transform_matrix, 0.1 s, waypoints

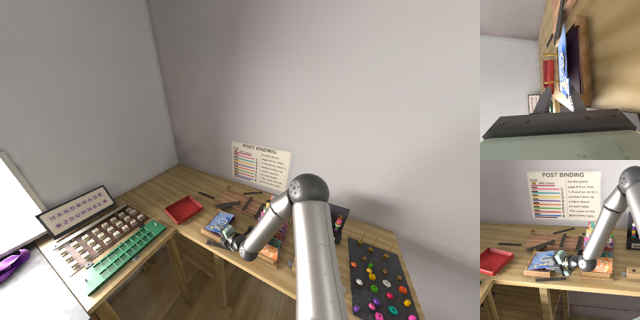R 586 170 60, 78 52 -35, -20 -32 -92, 34. Base. Camera 23 139 737, 88 -11 -46, -12 -99 0
matrix: 0.590 -0.200 0.782 0.586 -0.793 -0.324 0.516 0.170 0.150 -0.925 -0.350 0.060; gripper: 0.034
base: 0.000 0.000 0.000

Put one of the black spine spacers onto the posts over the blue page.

matrix: 0.590 -0.200 0.783 0.578 -0.794 -0.323 0.516 0.167 0.149 -0.925 -0.349 0.060
base: 0.000 0.000 0.001
